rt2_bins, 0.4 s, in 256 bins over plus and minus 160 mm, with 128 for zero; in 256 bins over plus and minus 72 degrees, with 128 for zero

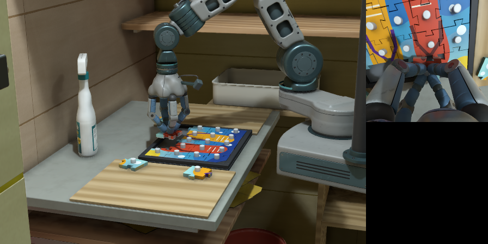R 502 163 73, -1 0 -100, 63 78 0, 9, tips 0 -15 156, 14 0 157, 0 14 157, -13 0 157. Base. Camera -466 1528 614, 53 -79 -30, -83 -55 -2

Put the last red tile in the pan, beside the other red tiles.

0 130 140 122 128 128 141 255 128 128 128 128 129 128 129 128 128 128 129 128 128 128 128
